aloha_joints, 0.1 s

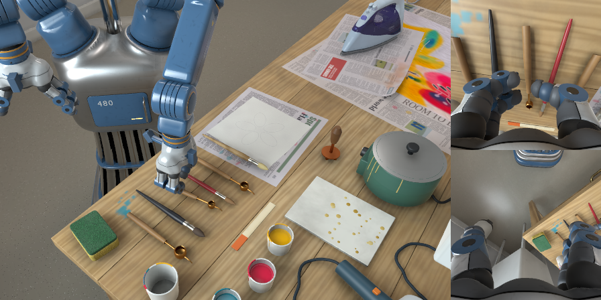R joints -15 30 2 89 -22 68 -64, 495 -97 228, 0 0 -100, 0 100 0, 115, tips 0 -72 116, 15 70 117, -15 70 117. L joints 12 51 18 81 -40 53 -12, 580 180 53, 7 -5 -100, -81 59 -8, 13, tips 0 18 108, 15 -17 109, -15 -17 109. Torso joints 85. Camera 1169 216 747, -69 8 -72, 12 99 0
[0.209, 0.890, 0.310, 1.405, -0.703, 0.922, -0.208, 0.11, 0.000, 0.018, 0.108, 0.015, -0.017, 0.109, -0.015, -0.017, 0.109, -0.259, 0.529, 0.042, 1.553, -0.383, 1.193, -1.108, 1.00, 0.000, -0.072, 0.116, 0.015, 0.070, 0.117, -0.015, 0.070, 0.117, 0.085]

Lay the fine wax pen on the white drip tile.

[0.210, 0.891, 0.310, 1.402, -0.703, 0.927, -0.215, 0.11, 0.000, 0.019, 0.108, 0.015, -0.017, 0.109, -0.015, -0.017, 0.109, -0.259, 0.530, 0.042, 1.552, -0.383, 1.193, -1.108, 1.00, 0.000, -0.072, 0.116, 0.015, 0.070, 0.117, -0.015, 0.070, 0.117, 0.085]
